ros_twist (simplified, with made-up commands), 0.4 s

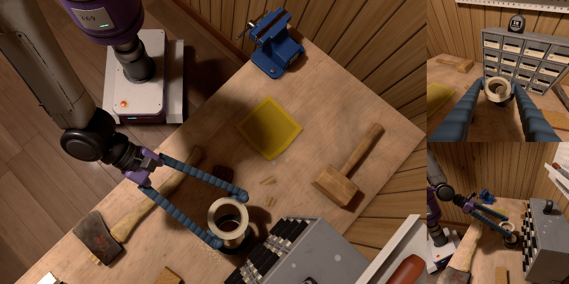R 862 478 139, 41 69 -59, 86 -52 -1, 110. Camera 849 446 942, -24 0 -97, 1 100 -1

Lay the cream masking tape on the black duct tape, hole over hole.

twist: {linear: {x: 0.095, y: 0.008, z: -0.045}, angular: {x: 0.00, y: 0.00, z: -0.01}}
gripper: {position: 0.101}
